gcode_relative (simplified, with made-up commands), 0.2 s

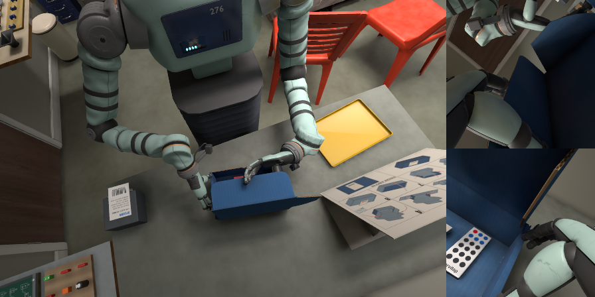R 398 -115 88, 3 29 -96, 99 -15 -2, 81, tips 13 -11 103, 18 91 103, 3 89 105. L 458 39 233, 86 -47 20, 51 84 -21, 81, tips 14 7 103, 18 -90 104, 3 -89 105. Base. Camera 555 -33 803, -38 -1 -93, 25 96 -11

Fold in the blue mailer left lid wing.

T1 G91 G1 X0.0 Y0.0 Z0.0 A0.0 B0.0 C0.0 S74.3
T2 G91 G1 X-0.4 Y-0.1 Z-0.3 A0.0 B-0.7 C0.0 S80.6
